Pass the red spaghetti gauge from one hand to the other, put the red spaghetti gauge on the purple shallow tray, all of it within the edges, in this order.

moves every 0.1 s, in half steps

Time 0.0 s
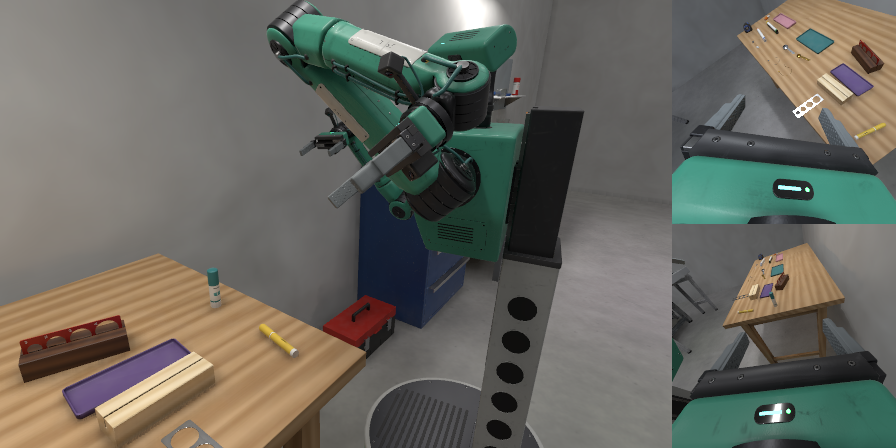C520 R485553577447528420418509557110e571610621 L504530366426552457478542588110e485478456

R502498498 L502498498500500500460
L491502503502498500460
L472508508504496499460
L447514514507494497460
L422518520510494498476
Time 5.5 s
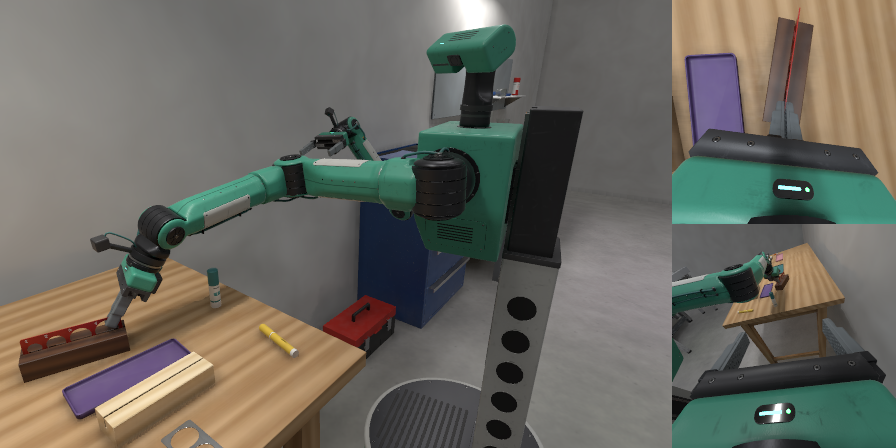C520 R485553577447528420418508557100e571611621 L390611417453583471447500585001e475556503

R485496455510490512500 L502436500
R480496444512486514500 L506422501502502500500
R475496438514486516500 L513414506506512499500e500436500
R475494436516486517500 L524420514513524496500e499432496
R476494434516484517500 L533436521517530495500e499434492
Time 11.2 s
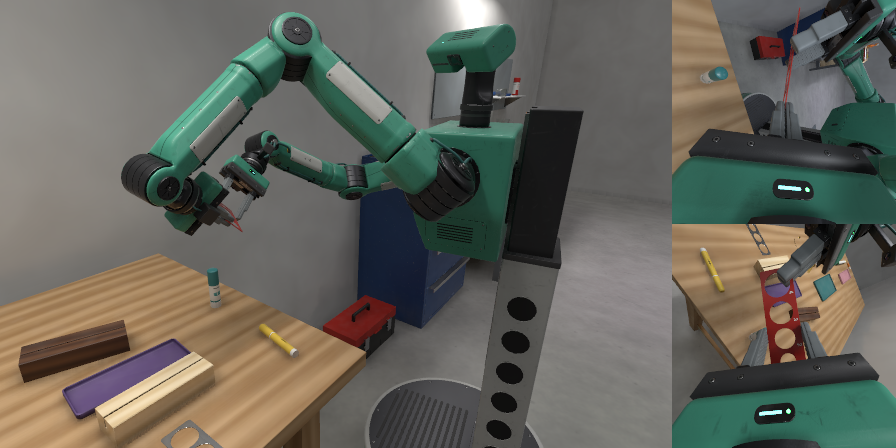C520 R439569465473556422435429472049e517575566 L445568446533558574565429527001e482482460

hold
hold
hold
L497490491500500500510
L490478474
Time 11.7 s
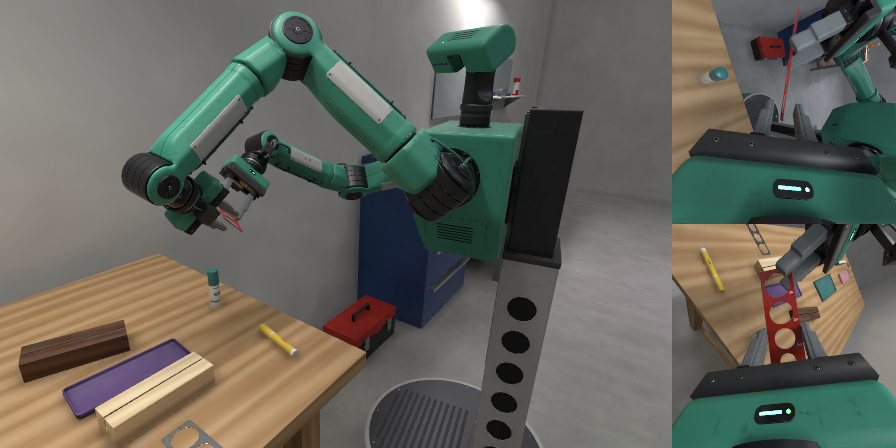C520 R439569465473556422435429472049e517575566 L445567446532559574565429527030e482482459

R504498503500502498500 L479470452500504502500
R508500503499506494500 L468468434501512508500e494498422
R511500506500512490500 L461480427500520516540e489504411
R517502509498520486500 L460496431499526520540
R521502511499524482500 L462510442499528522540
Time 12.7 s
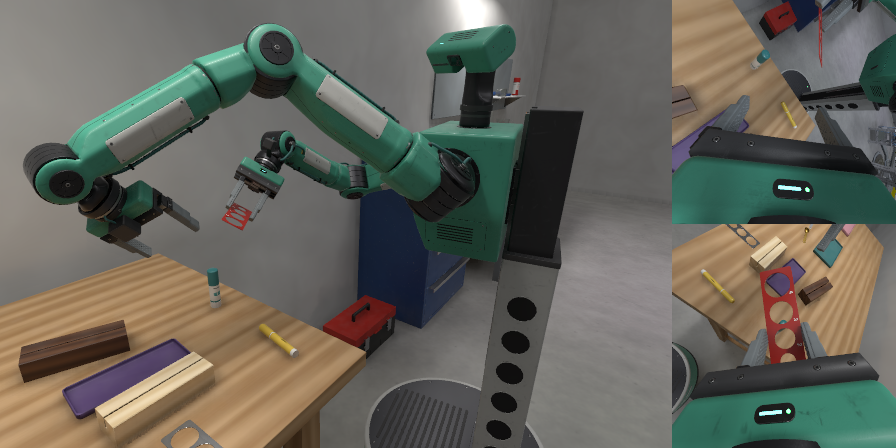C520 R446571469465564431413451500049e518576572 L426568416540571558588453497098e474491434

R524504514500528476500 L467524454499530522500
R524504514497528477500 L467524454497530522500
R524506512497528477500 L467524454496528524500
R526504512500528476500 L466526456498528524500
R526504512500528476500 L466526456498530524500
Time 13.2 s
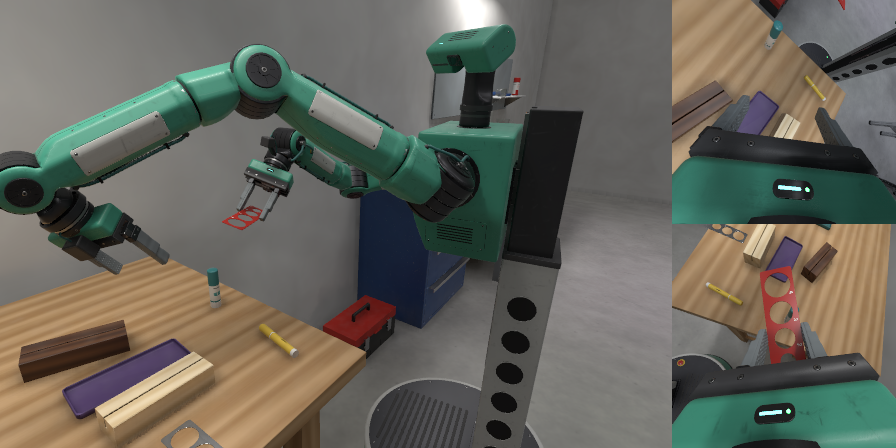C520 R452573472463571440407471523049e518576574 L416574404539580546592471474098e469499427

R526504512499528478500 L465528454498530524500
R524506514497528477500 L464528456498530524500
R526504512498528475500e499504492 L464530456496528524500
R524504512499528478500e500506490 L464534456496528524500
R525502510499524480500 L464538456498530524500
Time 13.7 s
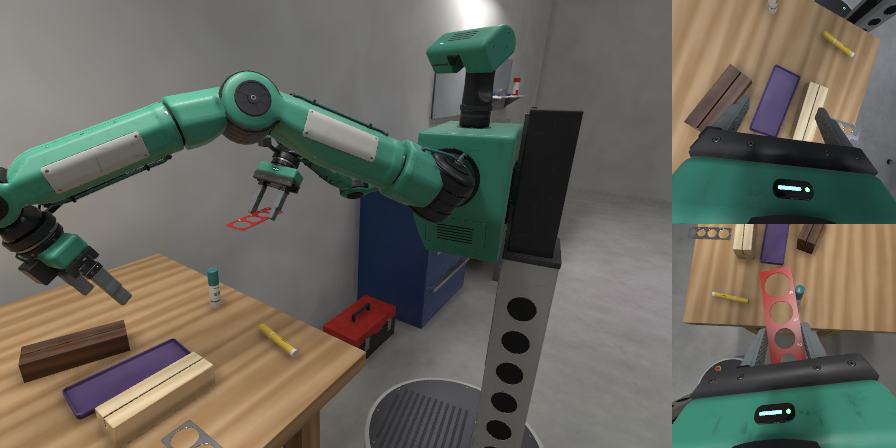C520 R458575475465578449412491547049e519577574 L406583392532588534585488449098e466510419

R521502509498520484500 L464548456498528524500
R515502506500514488500 L466560456496528524500e479572479
R509500505501508492500 L475570466497522518500e479578491
R506498503501504496500 L487578482498512510500e482576499
L499572496e486564502
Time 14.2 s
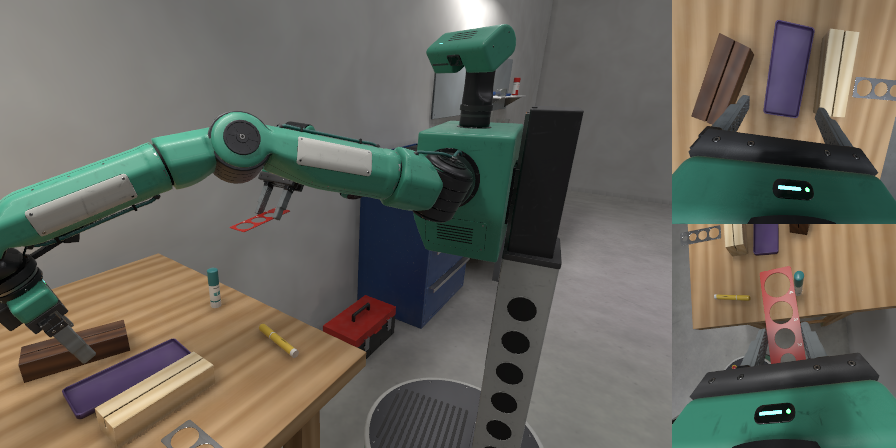C520 R460576477467582452418500557049e519577573 L397600382525593527573500432098e462526415

L502554500e491550503
L504528501e495536503
L504510501e498522500
Le501512496
hold
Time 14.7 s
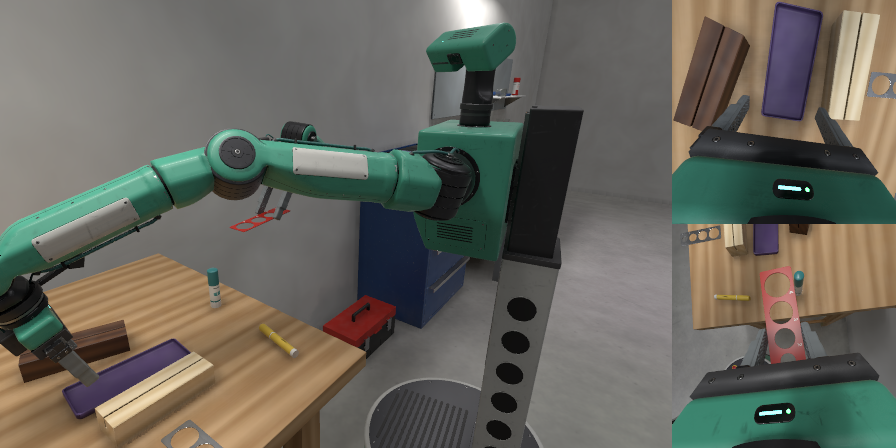C520 R461575477467582452418500557049e519576573 L397608382524593527573501432098e460531416

hold
hold
hold
L506496503
L505496505
hold
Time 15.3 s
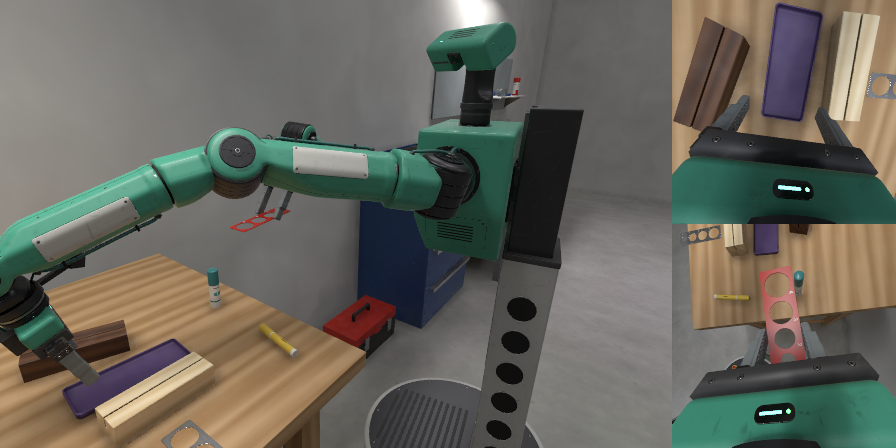C520 R461576477467582452418500557049e519576573 L397608383524593527573500432098e460531416

hold
hold
L508514499
L512530500498500502500
L510544500
L506548501e493548503
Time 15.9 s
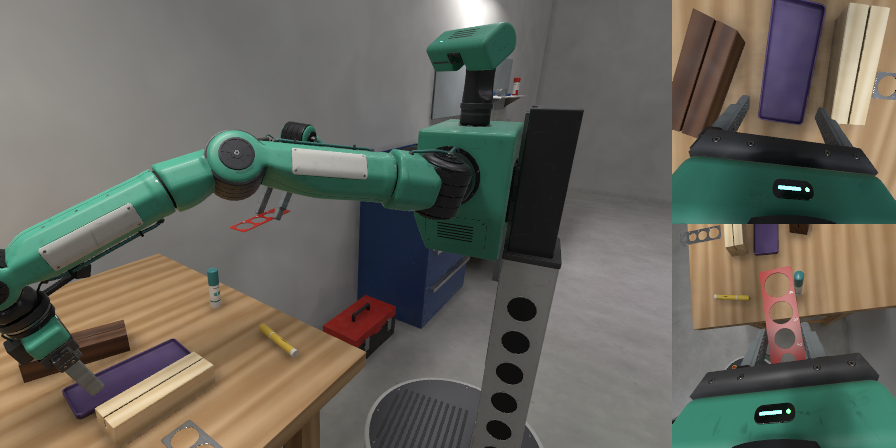C520 R461576477467582452418500557049e519576573 L398614382524594526573500432098e460533417

L506546499e492556501
L504536501e496548501
L504522503e496538499
L504512501e498534502
L506504501e499522496
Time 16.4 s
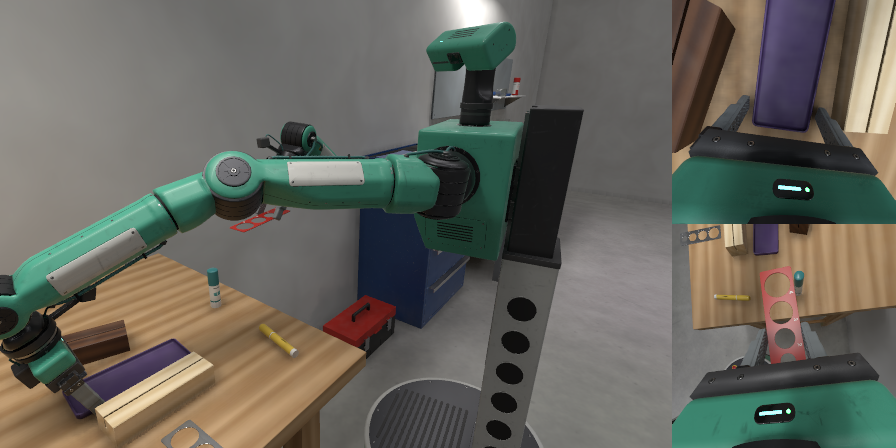C520 R461576477467582452418500557049e519576573 L398623382524594526573500432098e458542419

hold
hold
L504496501500500500472
L504498503
hold
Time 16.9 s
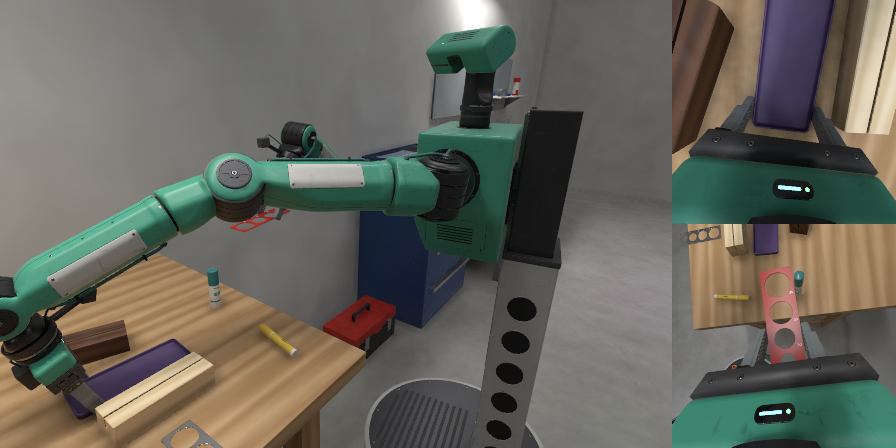C520 R461576477467582452418500557049e518577573 L399623382524594526573500432084e458542419

hold
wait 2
L504482501
L504466501
L504444503
L504428503
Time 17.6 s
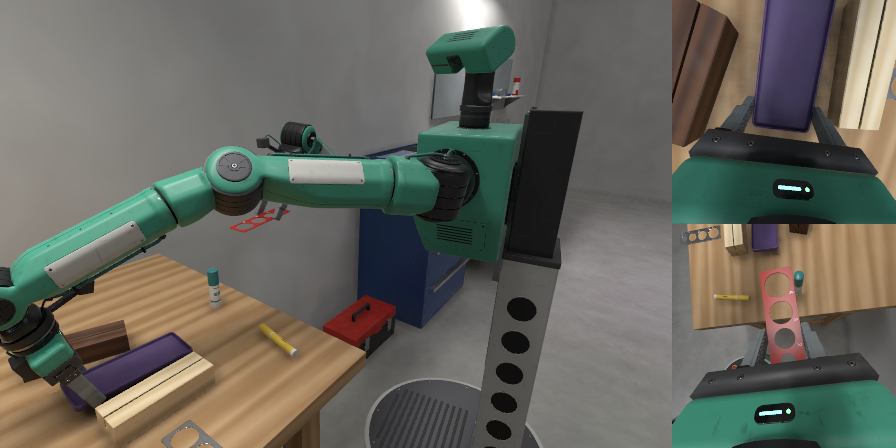C520 R460576476467582452418500557049e518577573 L398618382524594526573500432084e459538420

L507410505
L510402512
L521406532500498500500
L537420552500496498500
L548438572500494498500e517412571
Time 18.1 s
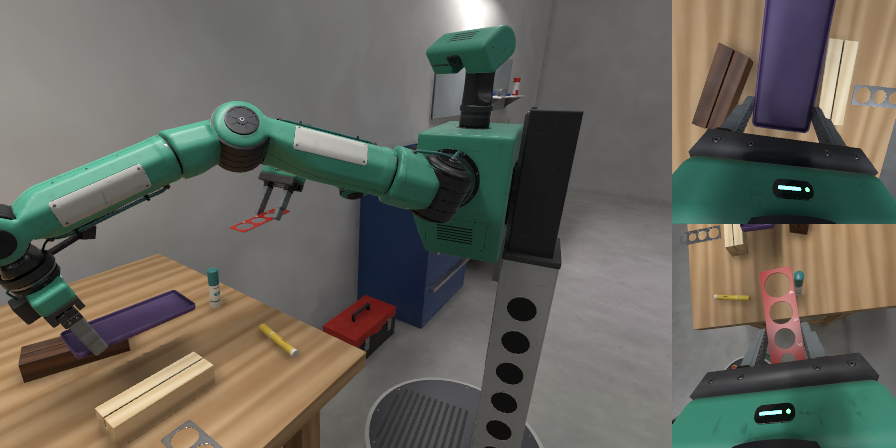C520 R461576476467582452418500557049e518577573 L402596388523594527575501433084e461519429

L554456581500494498500e525416573
L560474586500494498500e527428575
L561484588500494498500e529440577
L561492590500494498500e531448576
L561496590500494498500
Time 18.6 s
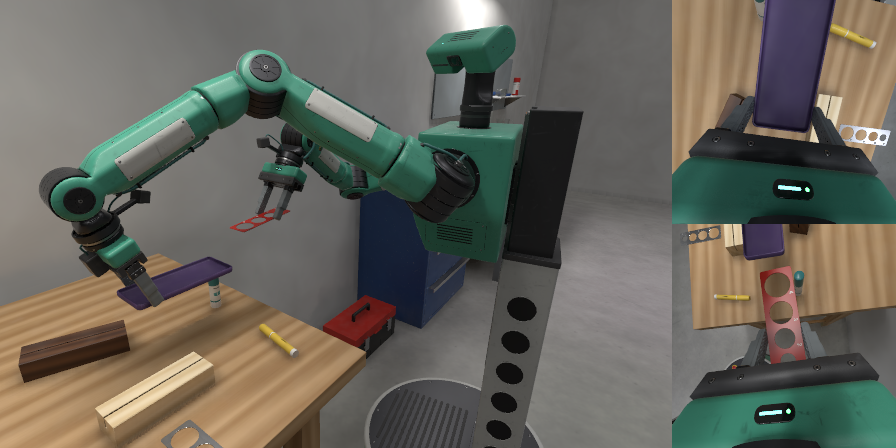C520 R461576476467582452418500557049e518577573 L416589409522594528578500438084e469498449

L561498588500494498500
L561496588500494498500
L563496589500494498500
L561496588500494500500
L562498586500496500500
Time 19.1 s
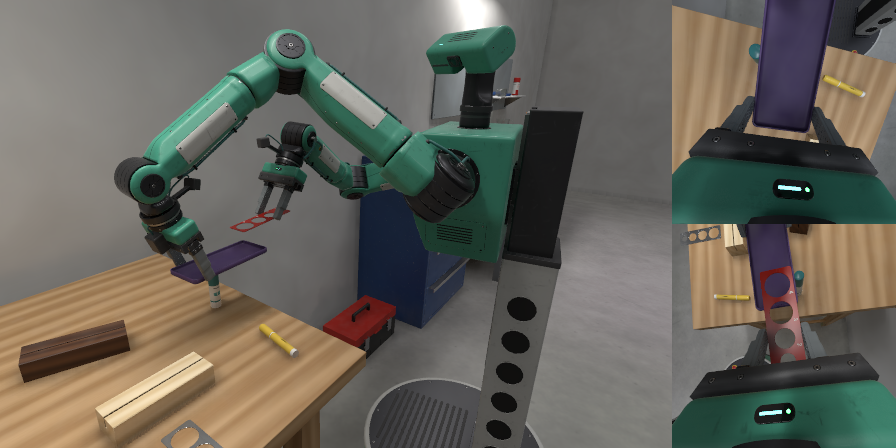C520 R461576477467582452418500557049e518577573 L431589432520594529582500443084e480488469

L560498584500496498500
L554496573
L543496561
L532496545
L523498532
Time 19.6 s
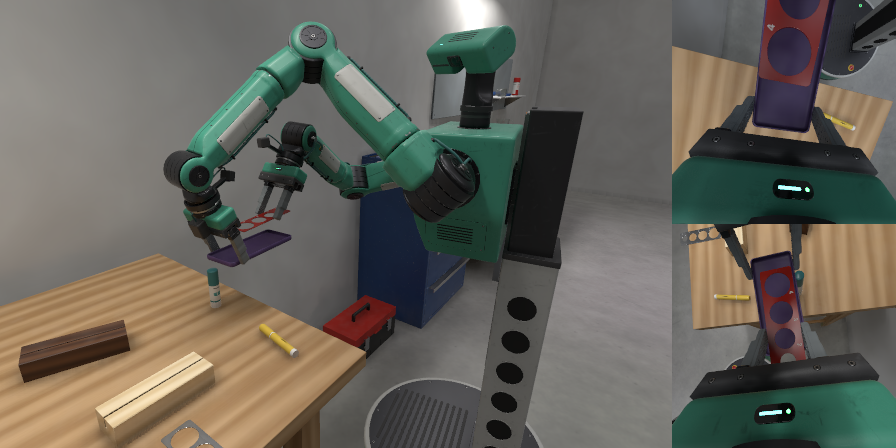C520 R461576477467582452418500557049e518577573 L443589450520594529583499444084e490483482

L514498516
hold
hold
hold
L504496501
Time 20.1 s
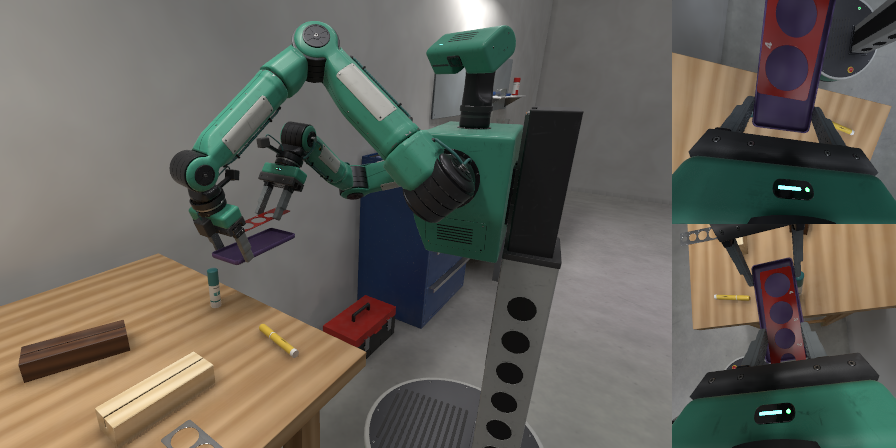C520 R461576476467582452418500557049e518577573 L445589452520593529583499444084e492482483

R502500498
R496510483498498500500
R492520471
R491532466500498500500
R492540472500498500500
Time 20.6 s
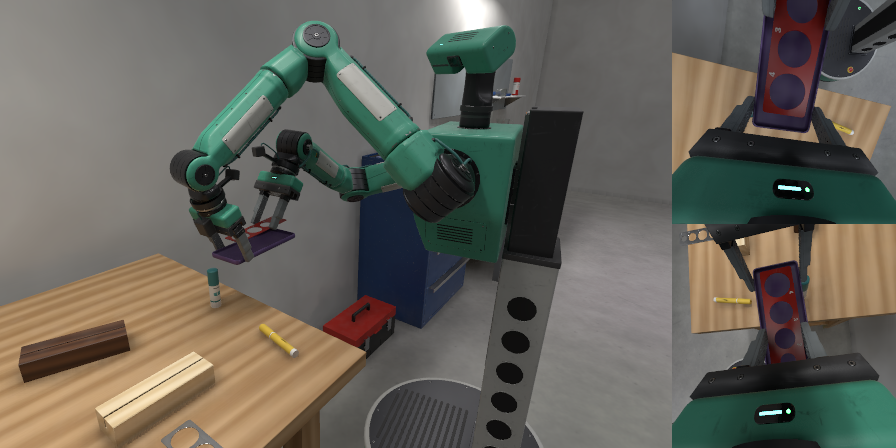C520 R458581471468582452417501555049e518578569 L445589452520593529583499444084e492482483

R496538485
R501534496
R504522501
R504514501
R504506501
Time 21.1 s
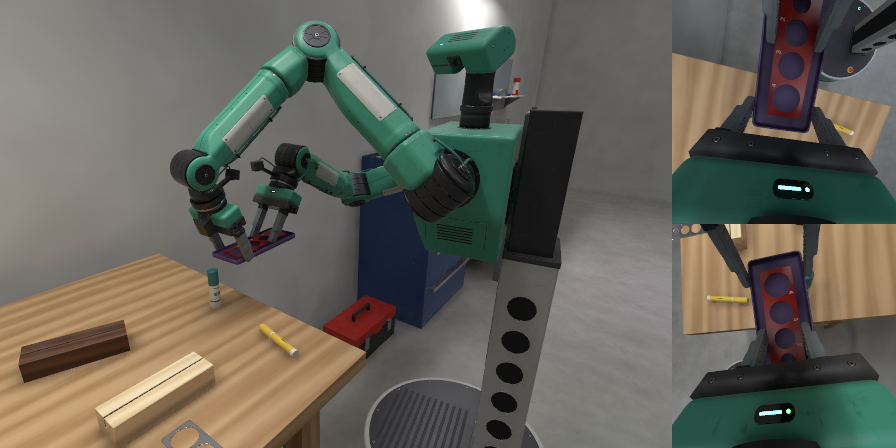C520 R458588469469581451417501555049e519582568 L445589452520593529583499444084e492482483

hold
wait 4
R502498502
hold
hold
hold
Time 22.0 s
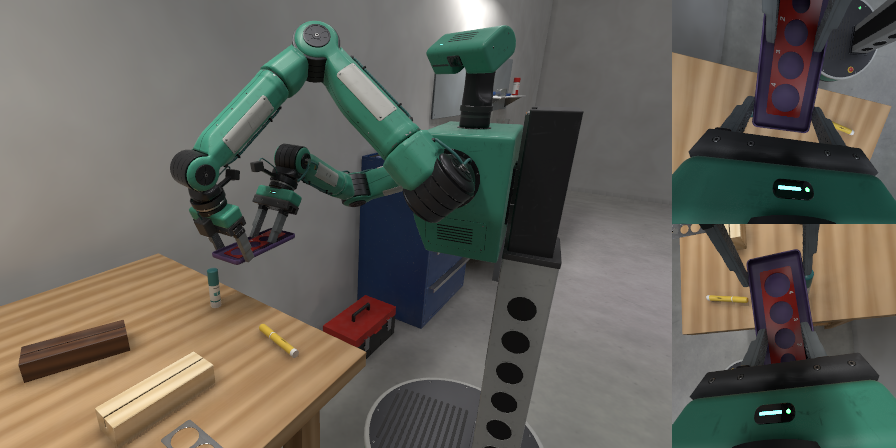C520 R458588469469581451417501555049e519582568 L445589452520594529583500444084e492482484

R502498500500500500510
R502498500500500500505
hold
hold
R504490501
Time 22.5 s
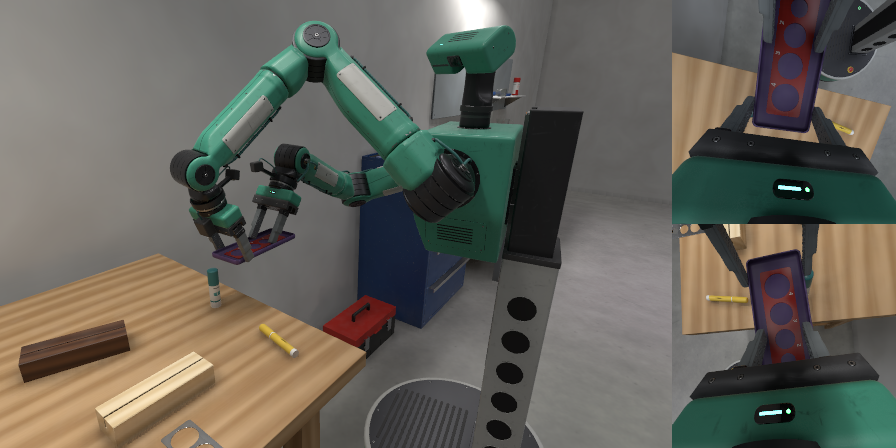C520 R458588469469582451417501555054e519582568 L445589452520594529583499444084e492482483

R504474501
R506454503
R507434507e491472495
R513418518500500502516
R523414532
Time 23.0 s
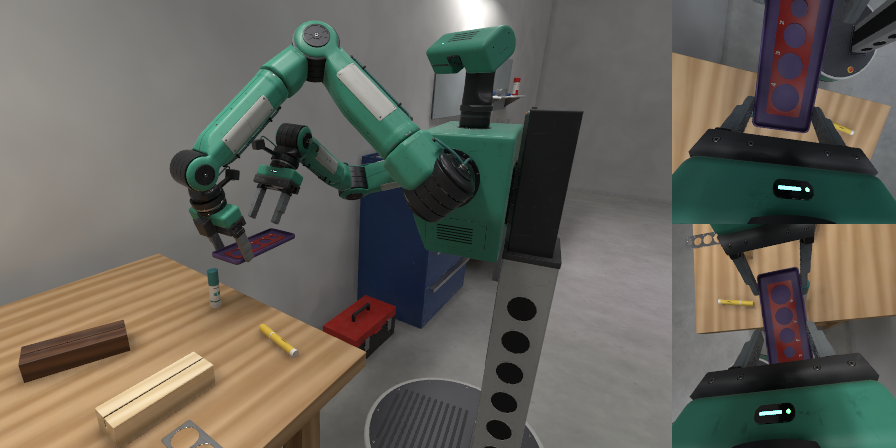C520 R459574472468581451417500555070e517576568 L445589452520593529583499444084e492482483

R526422540
R525440536
R519462523
hold
R504494503
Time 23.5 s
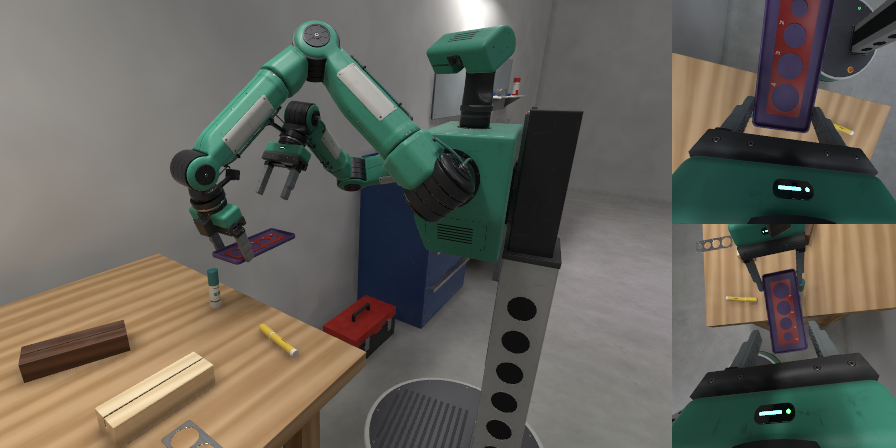C520 R463563478468581451417500555070e517570573 L445589452520594529583499444084e492482483

hold
hold
L497496491
L489496480
L481498469502500500500
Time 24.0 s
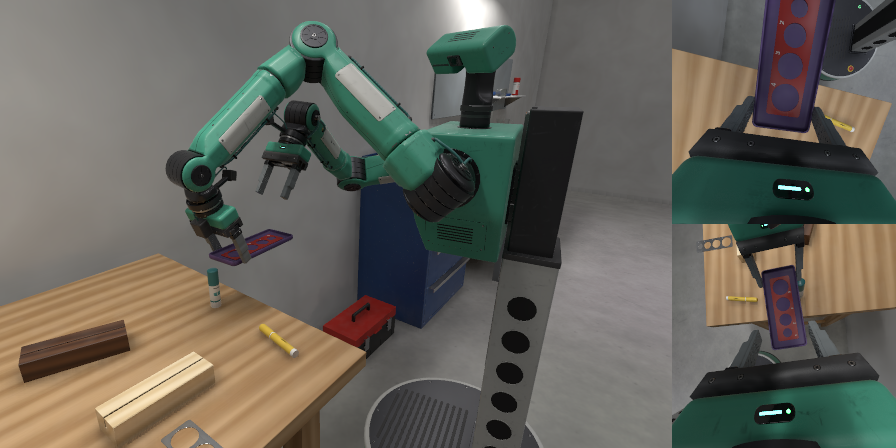C520 R463563478468581451417500555070e517570573 L443589449520593529583499444084e490483482

L474498460
L467498448
L461496439500502500500
L454496428500504500500
L446496419500506502500
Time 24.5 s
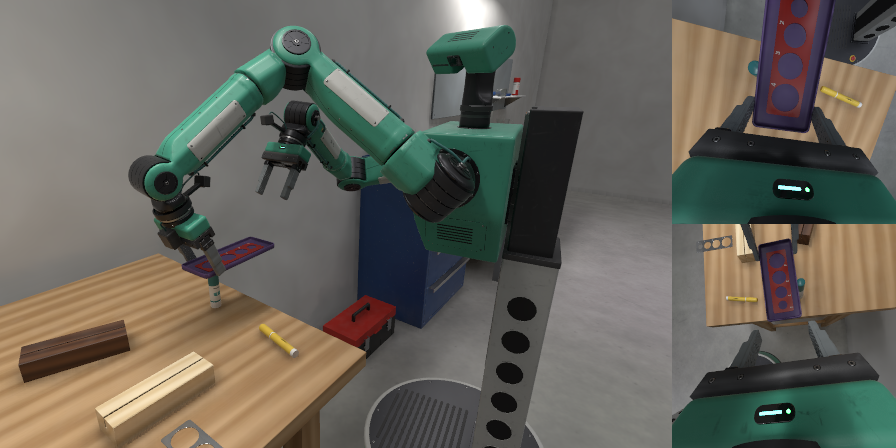C520 R463563478468581451417500555070e517570573 L432589433521593529582499442084e481486470

L443498412500506502500
L441498408502506502500
L440498406502506502500
L440498406500506502500
L440502406500506502500
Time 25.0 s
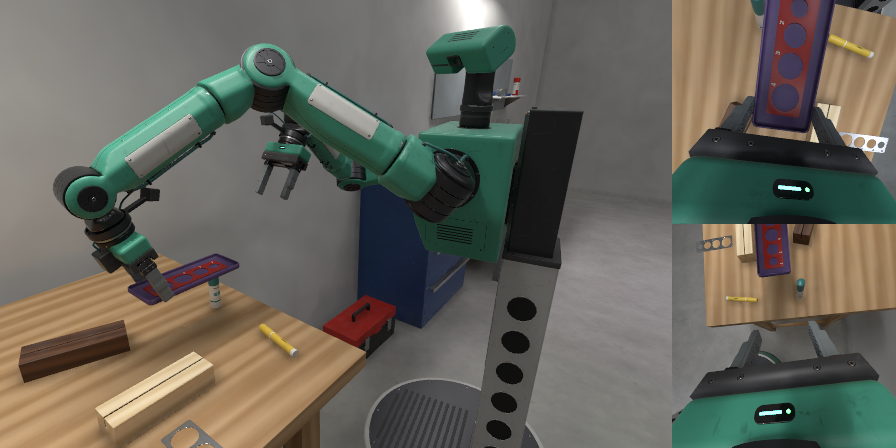C520 R463563478468581451417500555070e517570573 L416589409522593528578500437084e470496449

L439506408500508500500
L441516408500508500500
L443528410500506502500
L449548421502504502500
L459566437502504502500
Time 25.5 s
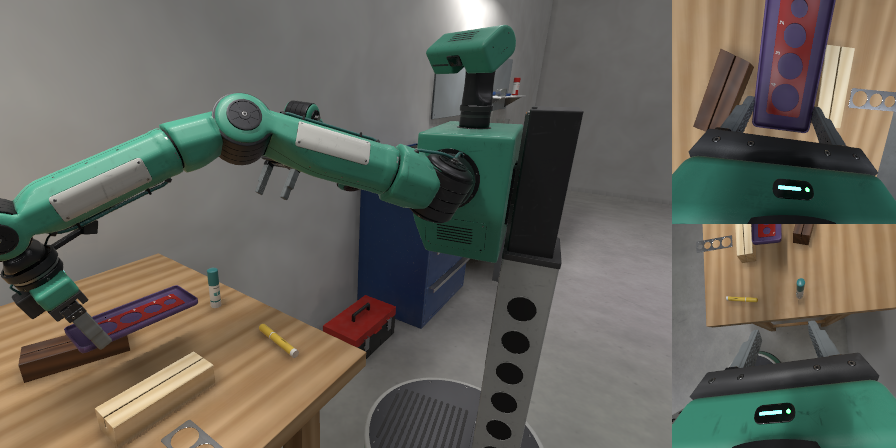C520 R463563478468581451417500555070e517570574 L401598386524593527574500433084e462518425

L477580462
L492582485
L502574502
L504562503
L504550503
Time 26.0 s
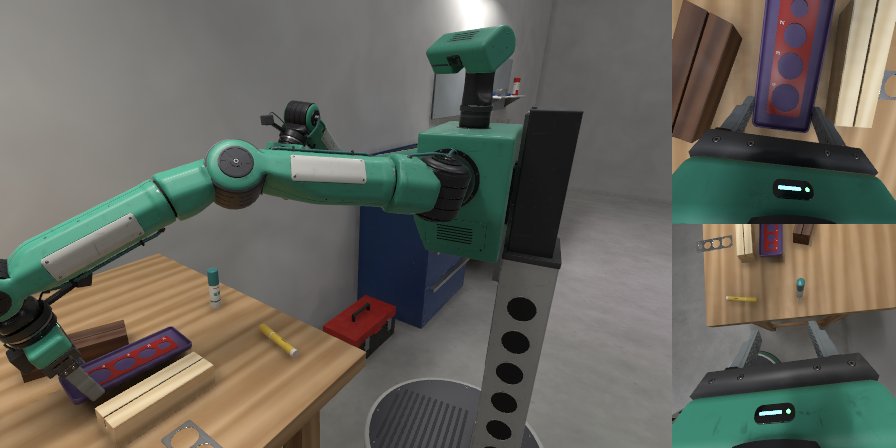C520 R463563478468581451417500555070e517570574 L398618382524593527574500432084e459536418

L504540501e498552502
L504524503
L506514503
hold
hold
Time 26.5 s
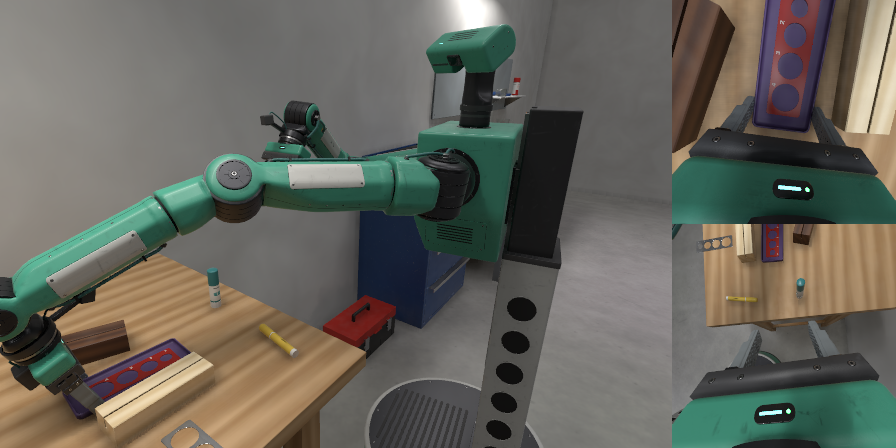C520 R463563478468581451417500555070e517570574 L398623382524593527574500432084e459542418

L504496503
hold
hold
hold
L504498503500500500512
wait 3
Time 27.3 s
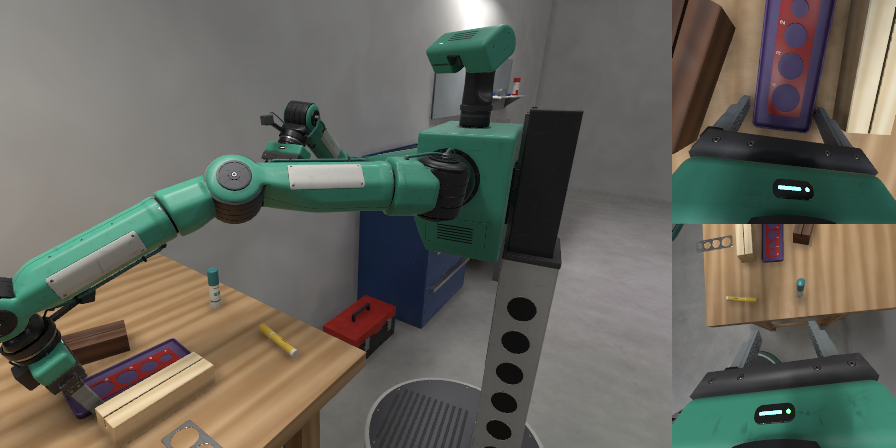C520 R463563478468581451417500555070e517570574 L398624382524593527574500432096e459543418

L504486501
L504472501
L504452503
L506434503
L504418503
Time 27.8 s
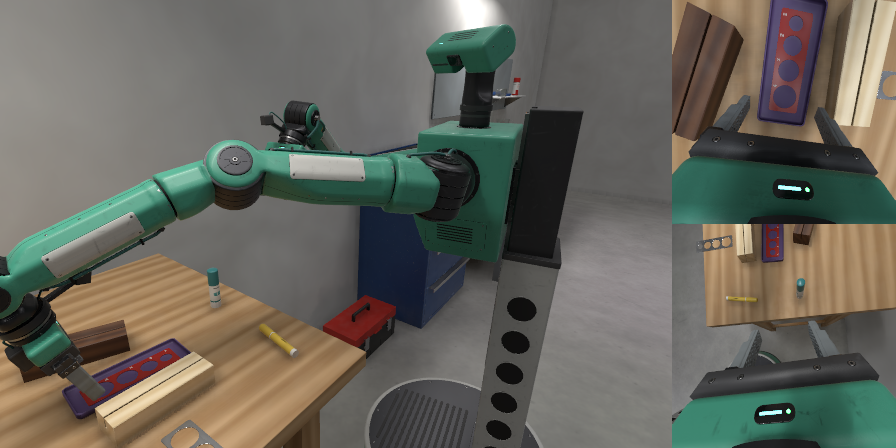C520 R463563478468581451417500555070e517570574 L398613382524593527574501432096e459537419

L502412500
L502412498500502500500
L500414498
L500422498
L502438498
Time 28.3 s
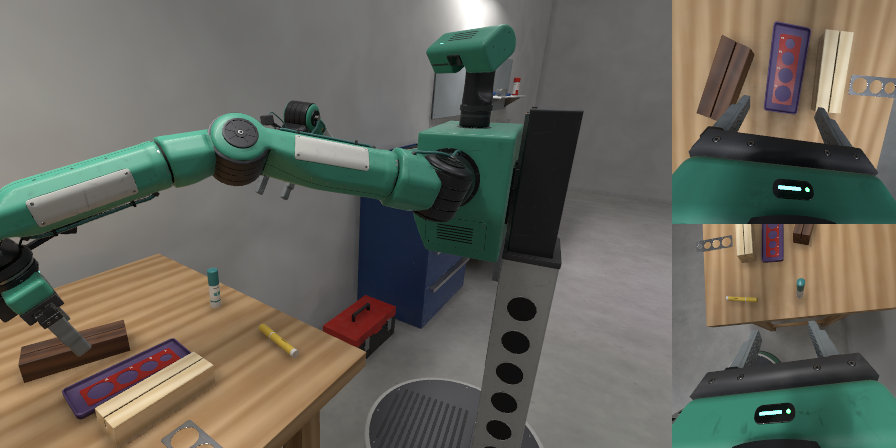C520 R463563478468581451417500555070e517570574 L398592381524593526573500432096e461526419

L502460500
L504480501
L504494501
hold
hold
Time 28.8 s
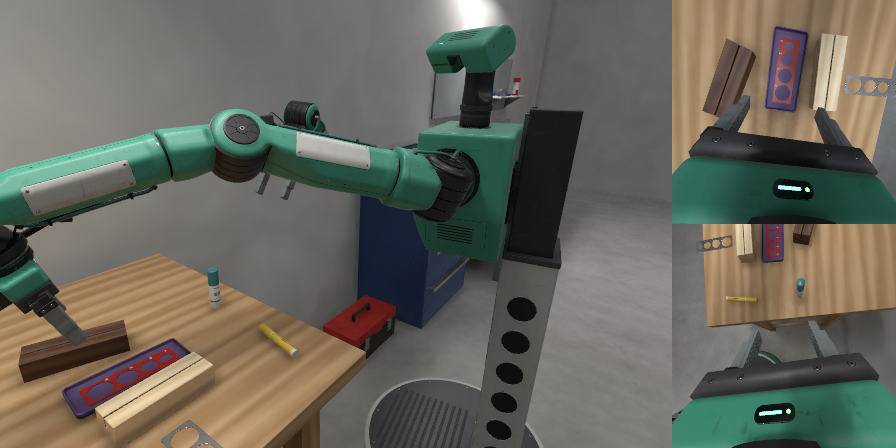C520 R463563478468581451417500555070e517570574 L397589381524593526573500432096e461524419

hold
hold
hold
hold
hold
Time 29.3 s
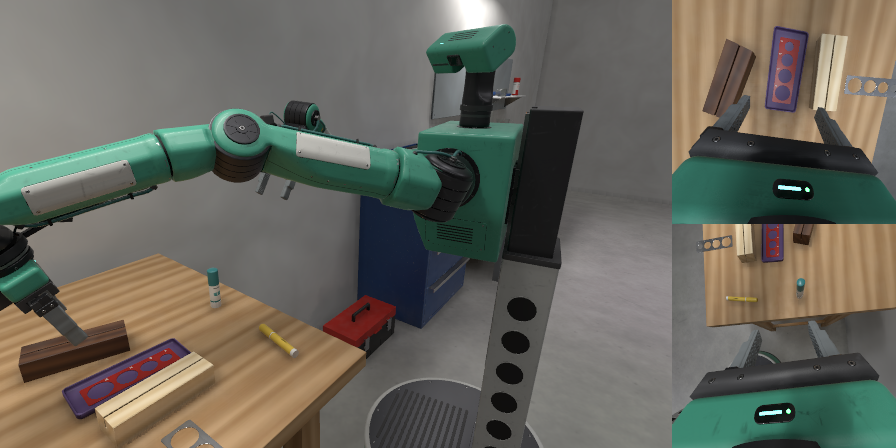C520 R463563478468581451417500555070e517570574 L397589381524593526573500432096e461524419

done
